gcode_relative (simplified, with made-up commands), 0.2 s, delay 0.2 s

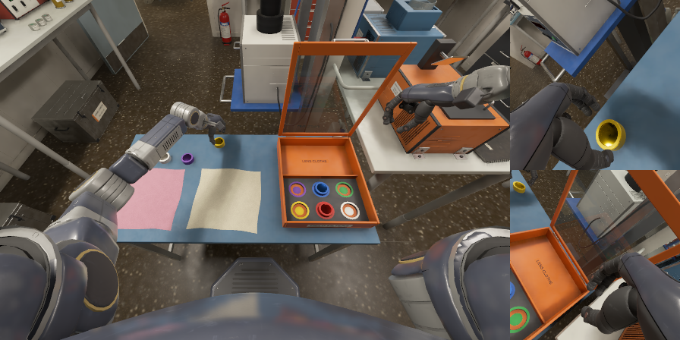R 477 -382 301, 0 0 -100, 89 46 0, 22, tips 15 28 124, 23 65 125, 6 65 125, -10 40 66, -22 39 59. L 657 162 56, 0 0 -100, -94 35 0, 60, tips 15 -9 124, 24 -84 125, 6 -84 125, -10 -40 66, -21 -39 59. Base. Head 0 58. Camera 103 -1 665, 53 0 -85, 0 -100 0

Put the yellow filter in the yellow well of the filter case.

T1 G91 G1 X0.0 Y0.0 Z0.0 A0.0 B0.0 C0.0 S22.2
T2 G91 G1 X1.5 Y-0.1 Z-14.5 A0.1 B0.1 C-0.1 S62.0
